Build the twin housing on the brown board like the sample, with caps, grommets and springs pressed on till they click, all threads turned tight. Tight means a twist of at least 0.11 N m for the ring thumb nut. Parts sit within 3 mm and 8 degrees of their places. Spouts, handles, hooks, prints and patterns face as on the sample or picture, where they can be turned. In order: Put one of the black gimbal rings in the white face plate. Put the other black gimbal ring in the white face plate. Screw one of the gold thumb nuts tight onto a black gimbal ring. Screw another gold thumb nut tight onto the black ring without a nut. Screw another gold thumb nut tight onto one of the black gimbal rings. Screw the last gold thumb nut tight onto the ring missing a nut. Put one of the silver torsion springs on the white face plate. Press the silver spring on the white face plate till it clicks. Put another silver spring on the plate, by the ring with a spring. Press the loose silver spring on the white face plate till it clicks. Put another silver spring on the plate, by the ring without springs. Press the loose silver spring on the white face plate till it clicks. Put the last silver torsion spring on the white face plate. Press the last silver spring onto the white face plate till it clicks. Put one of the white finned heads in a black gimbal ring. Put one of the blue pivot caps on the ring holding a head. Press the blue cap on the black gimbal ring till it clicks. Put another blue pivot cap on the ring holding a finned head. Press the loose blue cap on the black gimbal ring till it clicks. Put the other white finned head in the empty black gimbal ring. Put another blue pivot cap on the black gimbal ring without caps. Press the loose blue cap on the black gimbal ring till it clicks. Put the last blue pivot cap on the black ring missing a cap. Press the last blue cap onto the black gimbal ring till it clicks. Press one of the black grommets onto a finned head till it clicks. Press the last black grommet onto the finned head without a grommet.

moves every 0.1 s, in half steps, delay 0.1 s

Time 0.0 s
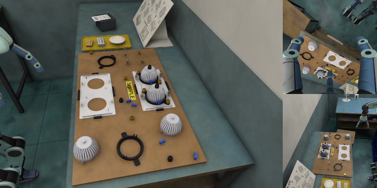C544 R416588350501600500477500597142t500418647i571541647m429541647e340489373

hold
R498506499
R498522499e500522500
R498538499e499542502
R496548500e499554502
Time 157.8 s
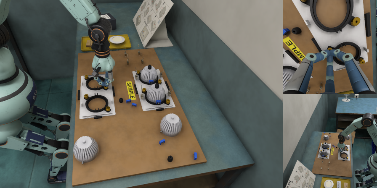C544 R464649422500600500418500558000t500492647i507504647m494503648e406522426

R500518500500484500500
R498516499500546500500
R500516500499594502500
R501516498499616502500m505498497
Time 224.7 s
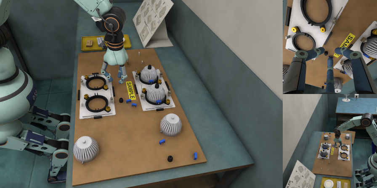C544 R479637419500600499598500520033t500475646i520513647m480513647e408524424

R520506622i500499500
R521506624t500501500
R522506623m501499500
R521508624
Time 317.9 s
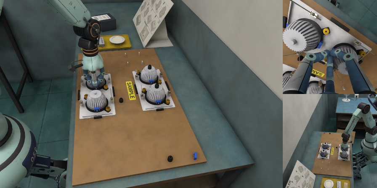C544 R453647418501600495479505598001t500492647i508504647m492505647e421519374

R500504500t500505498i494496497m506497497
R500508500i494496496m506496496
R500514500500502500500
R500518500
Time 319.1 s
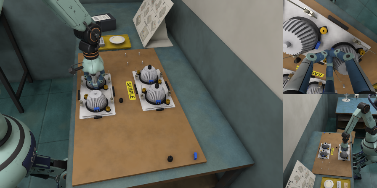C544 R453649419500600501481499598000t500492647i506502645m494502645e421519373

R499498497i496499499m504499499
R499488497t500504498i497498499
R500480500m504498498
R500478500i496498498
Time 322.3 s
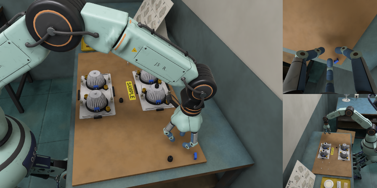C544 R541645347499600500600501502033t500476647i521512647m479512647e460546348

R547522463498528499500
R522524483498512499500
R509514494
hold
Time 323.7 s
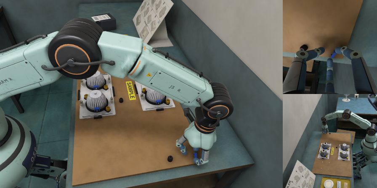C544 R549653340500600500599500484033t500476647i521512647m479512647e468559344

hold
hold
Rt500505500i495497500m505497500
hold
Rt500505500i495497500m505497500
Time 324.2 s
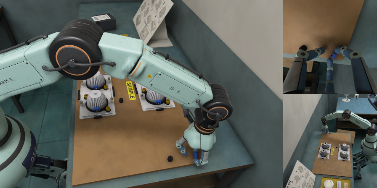C544 R549654340500600500599500484029t500478647i519511647m480511647e469560344

Ri497498499m503498499
Rt500501499m503499498
hold
hold
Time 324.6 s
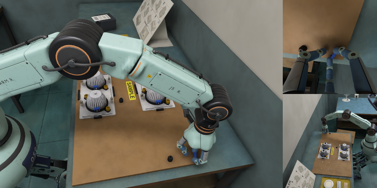C544 R549654340500600500599500484022t500481646i517509647m483509646e469560344

hold
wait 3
R500498500
R500492500
R499480502
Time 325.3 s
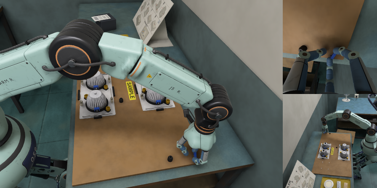C544 R549654340500600500599500484022t500481646i517509647m483509646e469560344

R496468507500502500500
R475464529500510500500
R450468553500518500500
R431476572500522500500
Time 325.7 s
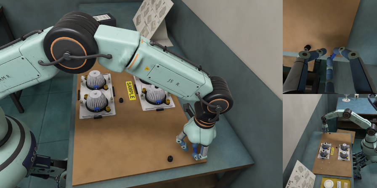C544 R547648342500600500598500481022t500481646i517509647m483509646e466554345

R420484582500526500500
R416488584500528500500
R417488587499530502500
R417488587501530503500
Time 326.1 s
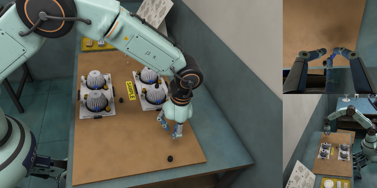C544 R530644359501600500593499462022t500481646i517509647m483509646e454539353

R418490585502528501500
R418490585500528500500
R417488587500528500500
R420488586502528501500
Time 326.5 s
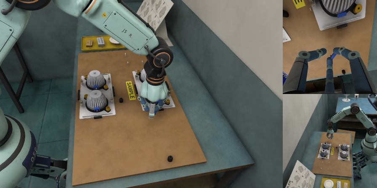C544 R510641381501600499581499441022t500481646i517509647m483509646e440527362

R420490586501528503500
R419490584501528503500
R418490585502530501500
R420490586500530500500
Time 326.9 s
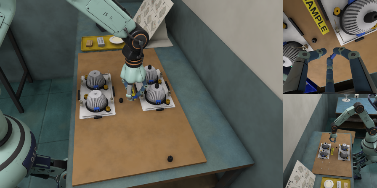C544 R494639398500600499568499427022t500481646i517509647m483509646e433523366

R418490585500528500500
R418490585502528501500
R418490585502528501500
R420490586502528501500
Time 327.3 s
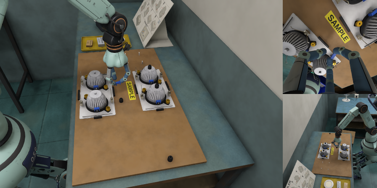C544 R473637419501600500548499412022t500481646i517509647m483509646e424520372

R420490586502530501500
R420494586502530501500
R424504580502526501500
R442532563501520503500
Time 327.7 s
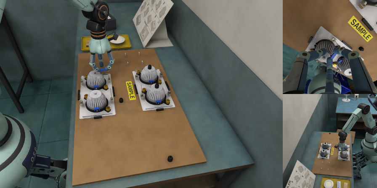C544 R457635436501600500531500405022t500481646i517509647m483509646e420520377

R463558540501514503500
R483560520
R495542504500502500500
R499522497
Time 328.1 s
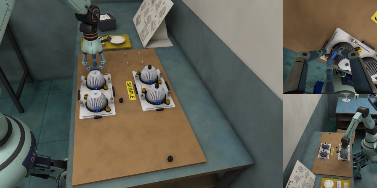C544 R448646446500600499520499402022t500481646i517509647m483509646e421525388

hold
hold
hold
hold
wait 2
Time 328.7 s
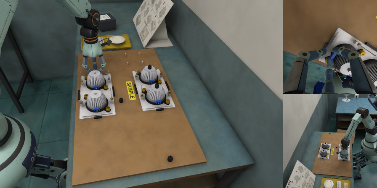C544 R448648445500600500520500402022t500481646i517509647m483509646e421526388

R500502500500502500500
R500502500500504500500
R500504500
R500506500
R500508500
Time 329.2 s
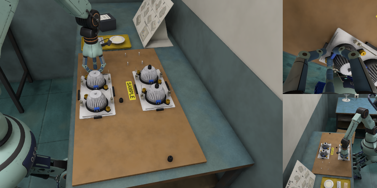C544 R448648445500600500518500402022t500481646i517509647m483509646e422526388

R500508500
R500508500
R500508500
R500506500
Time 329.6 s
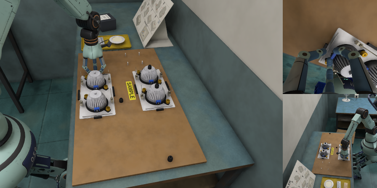C544 R448650445500600499518499402022t500481646i517509647m483509646e422527389

R500506500
hold
hold
hold
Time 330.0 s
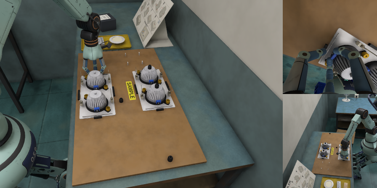C544 R448651445500600500518500402022t500481646i517509647m483509646e422527389

Rt500499500i498500499m501500500
Rt500497500i501502499m499501500
Rt500495501i503503500m497503501
Rt500495501i504503500m497503500
Ri503503501m497503501
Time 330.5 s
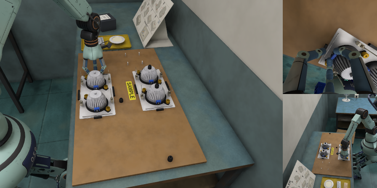C544 R448651445500600500518500402026t500479646i518510646m482510646e422527389

Rm498501500
Ri501501500
hold
R500498500
R500490500
R500484500
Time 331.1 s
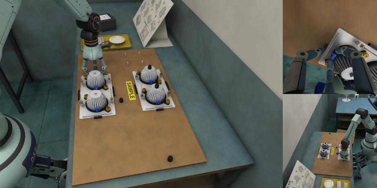C544 R448651445500600499518500402033t500475647i521512646m479512647e422527389

R500480500
R500484500
hold
hold
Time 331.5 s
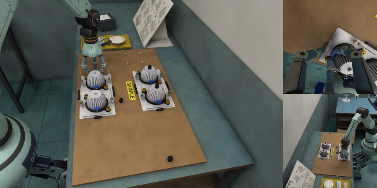C544 R448647445500600500518500402033t500475647i521512646m479512647e421525388

hold
Rt500505500i496498500m504498500
hold
R501500498t500505500i496498500m504498500
Rt500505500i496497500m504497500
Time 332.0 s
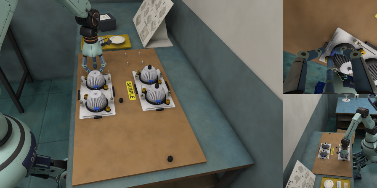C544 R448647445500600500518500402028t500479647i519511646m481511647e421525388

R501500498500498500500t500505500i496497500m504497500
R499500497t500505500m504497500
R499500497t500505500i496498500m505498500
R501500498t500505500i496498500m505498500
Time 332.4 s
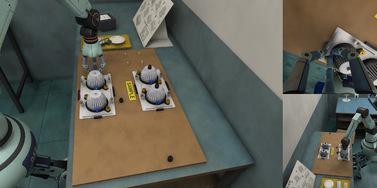C544 R448647445500600500519500402016t500485647i514508646m486508647e421525387

R502500497500498500500t500505500i496498500m505498500
R500500496t500505500i496497500m505497500
Rt500505500i496497500m505497500
R499500497t500505500i496497500m505497500
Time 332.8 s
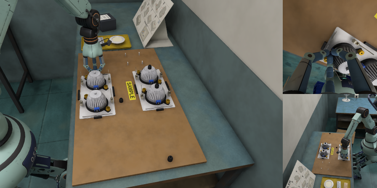C544 R448647444500600500520500402006t500490647i511506647m491506647e421525387

R501502498t500504500i495498500m505497500
R501508498i495497499
R500514500t500505498i495497498m506496497
R500520500500502500500t500506497i494497497m507496496
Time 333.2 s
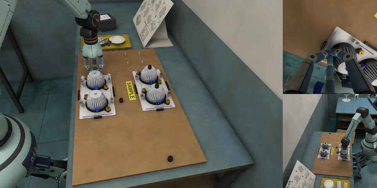C544 R448648444500600500520500402000t500493648i508504648m494504648e422525387

R500526500m506496496
R500532500t500506497i494497497
R499536502m507496497
R499538502
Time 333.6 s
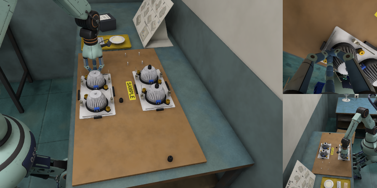C544 R448648443500600500519500402000t500493648i507503646m493503646e422525387

R499538502i495498498m506497498
R499536502t500505497
R499524502
R499512502
R499500502m505498499
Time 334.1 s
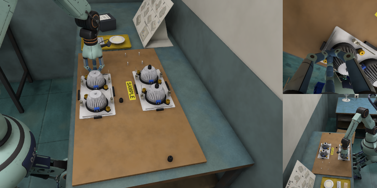C544 R448648444500600500519499402000t500493647i507504646m494504646e422525387

R500490500m505497498
R500482500t500504498
R500478500
R500484500m505497497
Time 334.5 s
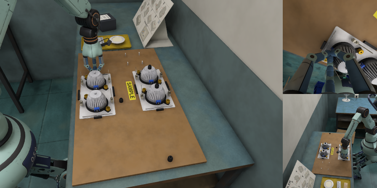C544 R448645444500600500519500402000t500493647i507504647m494504647e421524386

R500492500
hold
hold
hold
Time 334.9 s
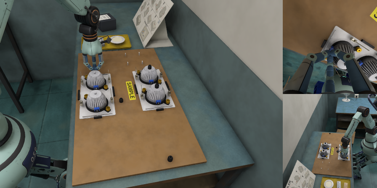C544 R448644444500600500519500402000t500493647i507504647m494504647e420524385

R502482501t500502498i496498498m503498498
R505464496t500495499i502502499m497502499
R520456472t500487500i509506500m489507500
R542460444t500485500i511507500m487508500
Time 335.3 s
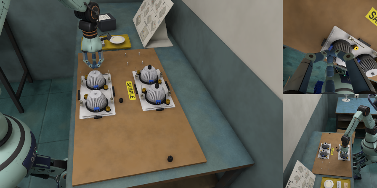C544 R449639443500600500519500402002t500491646i508505646m493505646e419522383

R562480421
R572500404500502500500m494503500
R576510399t500499500
R574512400i501500500m500499500
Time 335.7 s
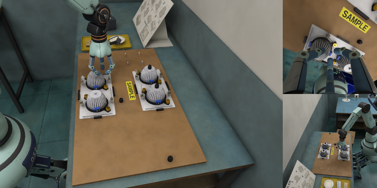C544 R463635424500600500518501402028t500477647i518511646m481512647e420518373

R577512400t500501500
R578512398498502499500
R576512399t500501500m501499500
R576514399
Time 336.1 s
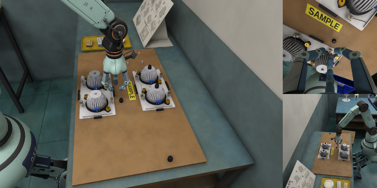C544 R480638402500600500517501401027t500478647i518511646m481511647e425518366

R576514401500502500500
R576512401
R577512400
R577512400
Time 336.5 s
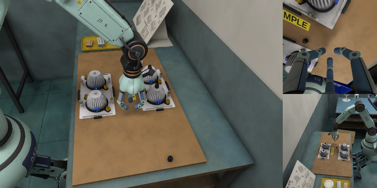C544 R497641380499600501516501401026t500479647i518511646m482511647e433521360

R577512400498502499500
R577512400
R577514400
R577514400
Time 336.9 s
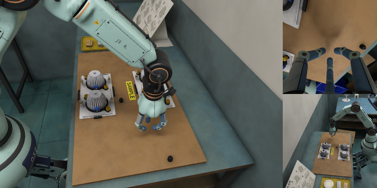C544 R514643358499600501515501401026t500479647i518511646m482511647e443528353

R573514407498502499500
R563516419
R541522446
R523524472
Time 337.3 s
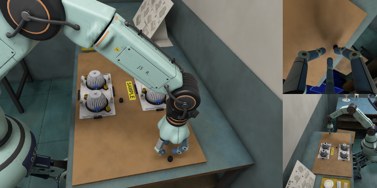C544 R529647338499600500515501401026t500479647i518511646m482511647e454538345

R508514491499500497500
R501506498
hold
hold
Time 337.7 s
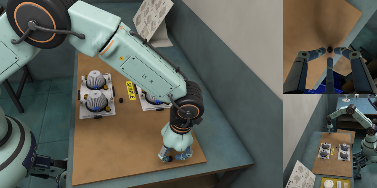C544 R531649336500600500515500401026t500479647i518511646m482511647e457541343

hold
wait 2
R500508500
R502516501
R502520501
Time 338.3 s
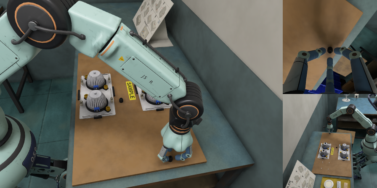C544 R531651336500600500515500401026t500479647i518511646m482511647e457541343

R500518500
R500512500
R500504500
hold
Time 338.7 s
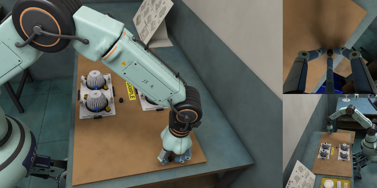C544 R531654336500600500514500401026t500479647i518511646m482511647e458543343

hold
Rt500505500i496498500m504497500
hold
Rt500505500i496498500m504497500
Rt500505500i496497500m505498500
Rt500505500i496497500m505498500
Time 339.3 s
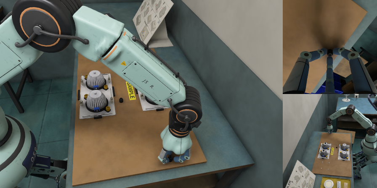C544 R531654336500600500515500401017t500484647i515509647m486508647e458543343

Rt500505500i496497500m505498500
Rt500502499i498499499m502498499
Rt500505497i494497496m506496496
Ri493496495m507495495
Ri493496496m507496496
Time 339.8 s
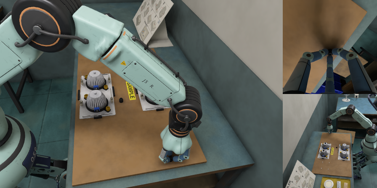C544 R531654336500600500514500401012t500486647i513507647m488507647e458543343

hold
Ri494497497
R500498500
R500496500
R500486500
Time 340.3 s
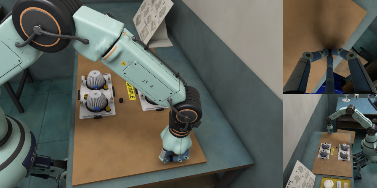C544 R531653336500600500515500401011t500487647i512507646m488506646e458543343

R499472502
R480462516
R450460542
R426464565
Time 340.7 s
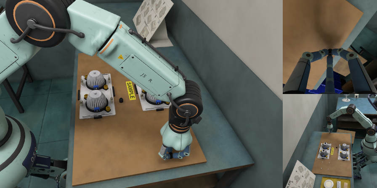C544 R529648337500600500514500401011t500487647i512507646m488506646e455539344

R412472577
R405478580
R402480580
R401480582
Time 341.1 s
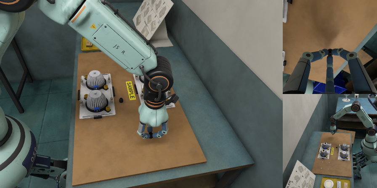C544 R508641355501600500515500401011t500487647i512507646m488506646e437523352

R403480583
R404482581
R403480583
R403480583
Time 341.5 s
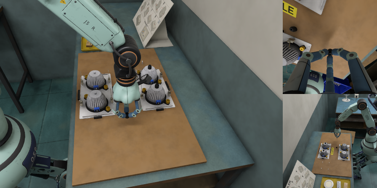C544 R489638371501600500514500401011t500487647i512507646m488506646e426517355

R404480581
R408482579
R413486575
R432496559
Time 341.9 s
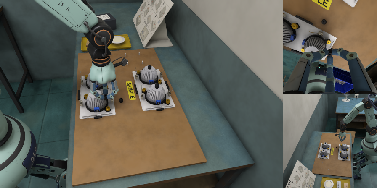C544 R468633389501600500514500401011t500487647i512507646m488506646e413511356

R460510537
R485516516
hold
R499502502
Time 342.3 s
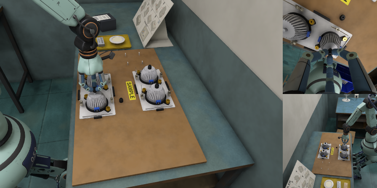C544 R457634398500600500514500401011t500487647i512507646m488506646e411511357

hold
hold
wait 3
R501500498
R502500497
